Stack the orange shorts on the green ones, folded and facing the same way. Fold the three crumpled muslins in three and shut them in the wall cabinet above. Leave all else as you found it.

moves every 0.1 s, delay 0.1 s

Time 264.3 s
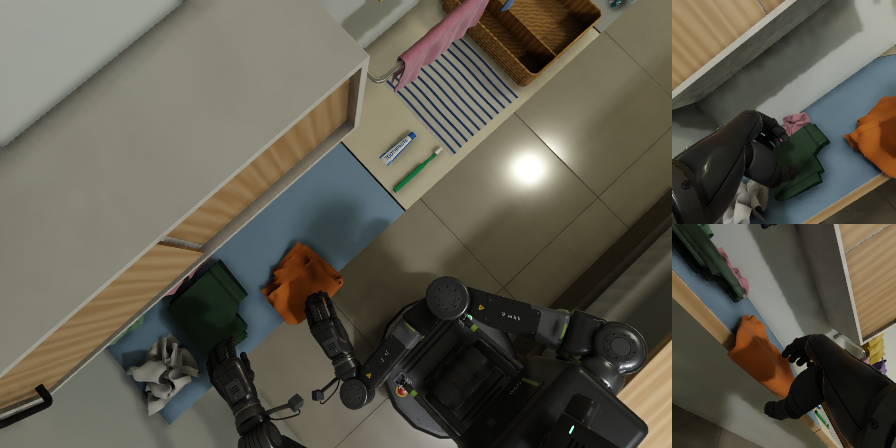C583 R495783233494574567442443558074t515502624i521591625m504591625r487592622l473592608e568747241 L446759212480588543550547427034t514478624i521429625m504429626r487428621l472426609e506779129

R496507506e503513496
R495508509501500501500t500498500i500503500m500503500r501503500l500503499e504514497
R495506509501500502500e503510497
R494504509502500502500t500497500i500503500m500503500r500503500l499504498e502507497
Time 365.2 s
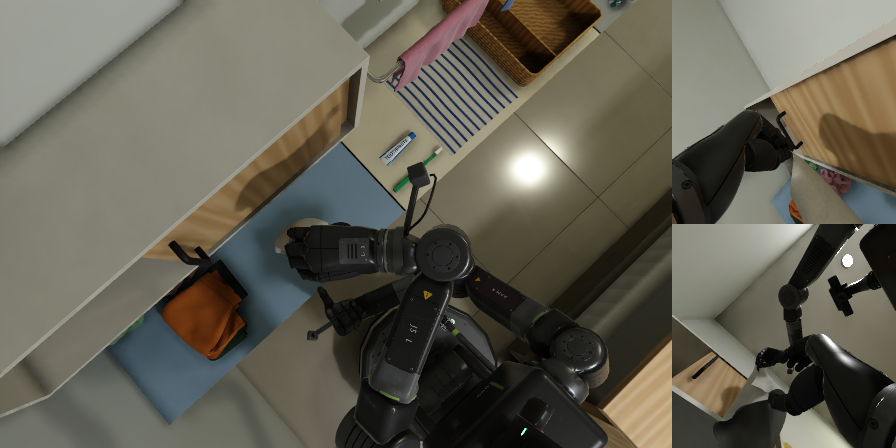C583 R499735240462429560538429440049t515515624i521579626m504579626r487580621l472581609e581776254 L489663268442580513581557510000t514452623i521447627m503454625r487453621l473451609e519664192

R501499499
hold
hold
hold
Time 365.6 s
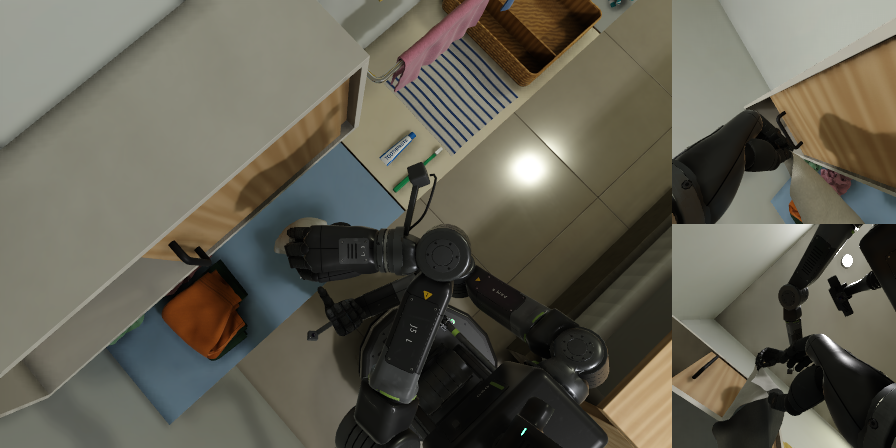C583 R499735240462429560538429440049t515515624i521579626m504579626r487580621l472581609e581776254 L489663268442580513581557510000t514452623i521447627m503454625r487453621l473451609e519664192

hold
hold
hold
hold
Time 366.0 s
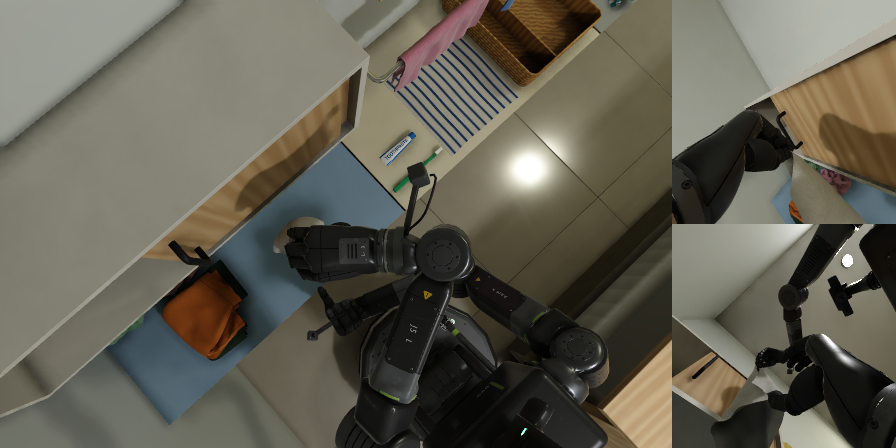C583 R499735240462429560538429440049t515515624i521579626m504579626r487580621l472581609e581776254 L489663268442580513581557510000t514452623i521447627m503454625r487453621l473451609e519664192

hold
hold
hold
hold
hold
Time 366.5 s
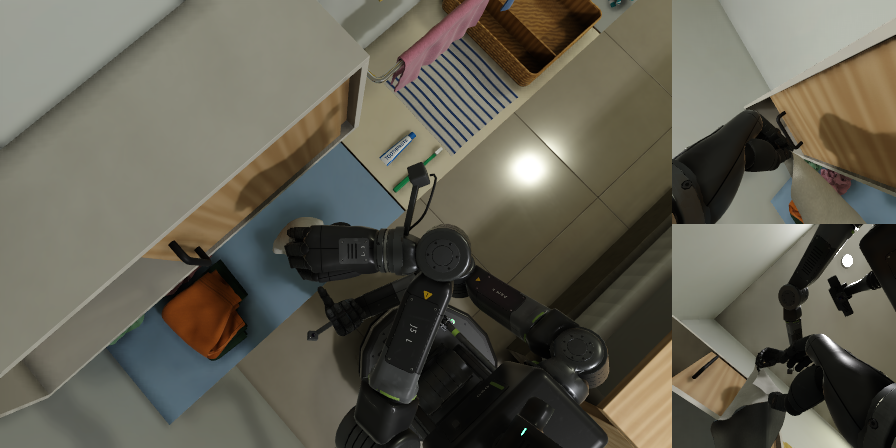C583 R499735240462429560538429440049t515515624i521579626m504579626r487580621l472581609e581776254 L489663268442580513581557510000t514452623i521447627m503454625r487453621l473451609e519664192

hold
hold
hold
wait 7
R496491506502500501500t500503500i500498500m500499500r500498500l500499500
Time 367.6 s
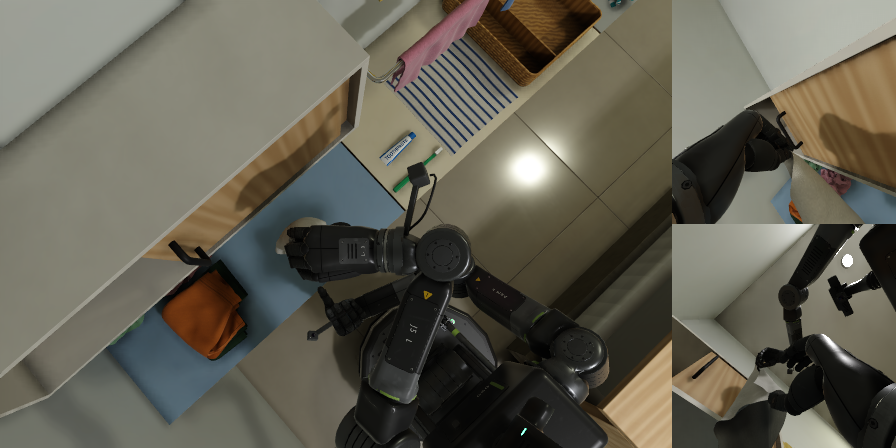C583 R499735240462429560538429440049t515515624i521579626m504579626r487580621l472581609e581776254 L489663268442580513581557510000t514452623i521447627m503454625r487453621l473451609e519664192

R492483512503500502500t501508499i500496499m500497499r500496500l500496500
R490480515504500503500t500501500i500499500m500499500r500496500
R491483513504500502500t500507499i500496500m500497500r500495500l501496500
R493484512504500502500t499500500i500499500r500498500
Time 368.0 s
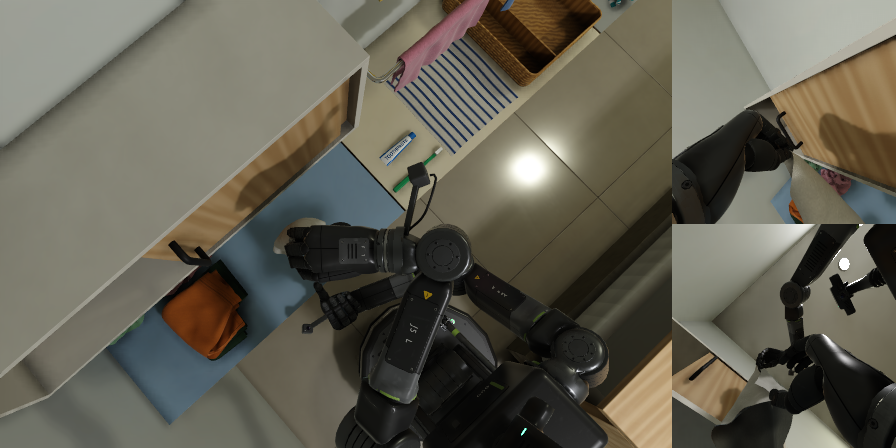C583 R496730244464426557540433438042t515520624i521576625m504577625r487576622l472578609e578772256 L489663268442580513581557510000t514452623i521447627m503454625r487453621l473451609e519664192

R494485510504500502500t500503500i500495500m500495500r500497500l500497500
R494487509503500502500i500499500m500499500
R495488508502500502500t501509499i500495500m500498500r500497500l500497500
R496489508502500501500t500502500i500497500m500496500
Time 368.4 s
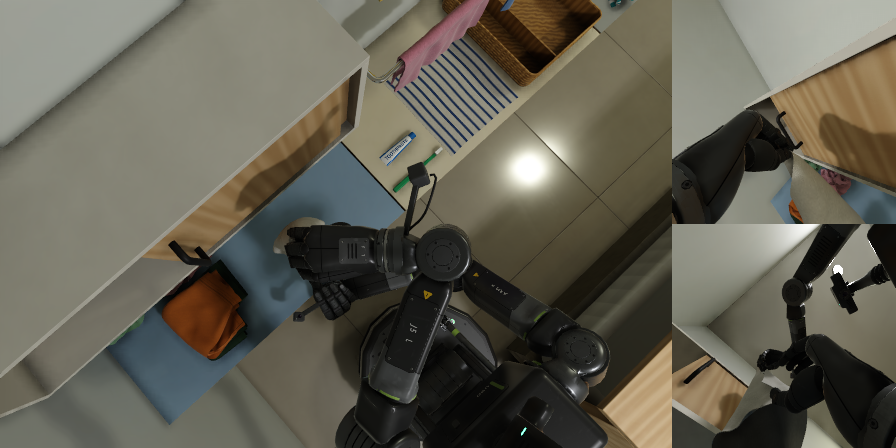C583 R493723249466422553542437434036t515522624i521573625m504574625r487573621l472574609e575767258 L489663268442580513581557510000t514452623i521447627m503454625r487453621l473451609e519664192

R497490507t500504499i500497499m500497499r500498500l500498500
R499490505501500501500t499498501i500499500m500498500
R500490502t500501500i500499500
R501489501t500506499i500496500m500498500
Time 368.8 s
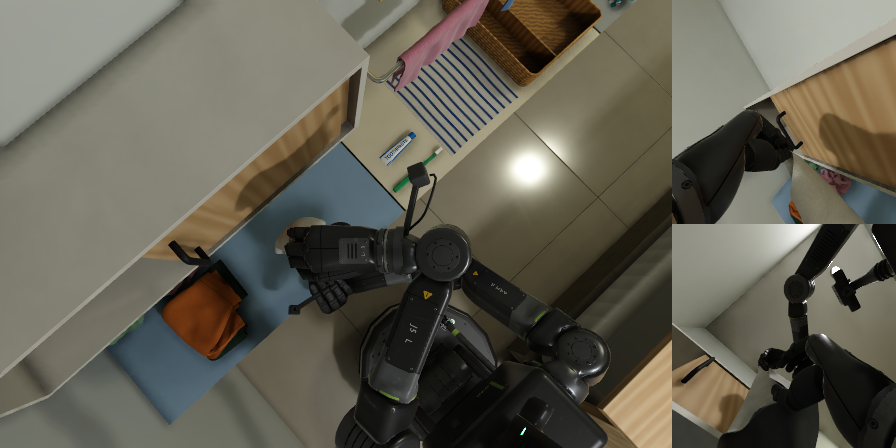C583 R491719252468420551543439433028t515526624i521569625m504571625r487570621l472572609e574764260 L489663268442580513581557510000t514452623i521447627m503454625r487453621l473451609e519664192

R502489500t500499500i500500501m500499500
R502489500
R501489500i500502500
R501492500
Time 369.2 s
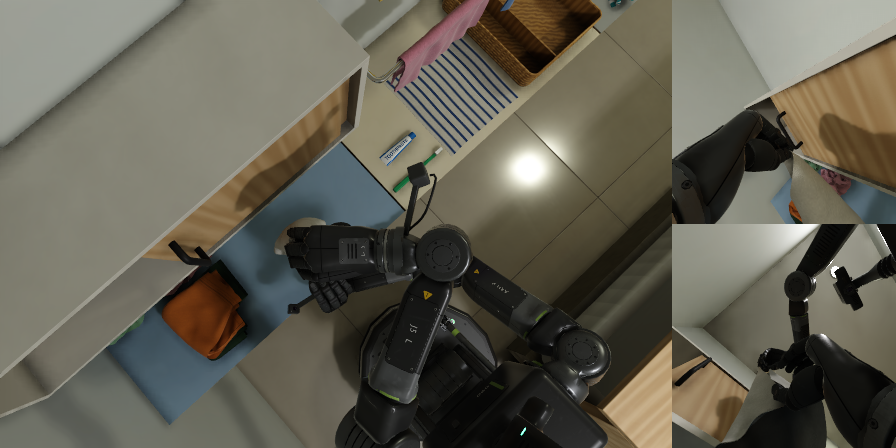C583 R492715253468420551543440433027t515526624i521568626m504570625r487570621l472572609e574763261 L489662268442580513581557510000t514452623i521447627m503454625r487453621l473451609e519664192

hold
hold
R500500499t500502500i500498500m500497500r500497500l500497500
R500500500t500503500m500499500r500494500l500495500
